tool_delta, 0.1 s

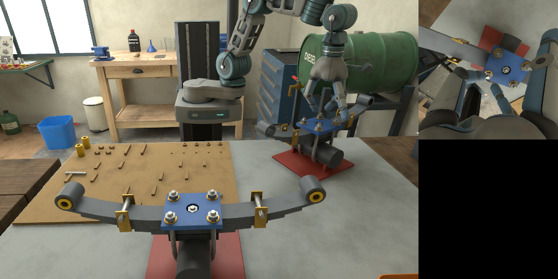R 360 300 788, 0 100 0, -99 0 -13, 22, tips 0 -20 157, 124 0 138, 0 20 157, -124 0 138. Base. Camera 487, -1 46 89, 100 2 0

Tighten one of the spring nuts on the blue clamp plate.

R500500500500500500499t500500500i500500500m500500500r501500500 B500500500
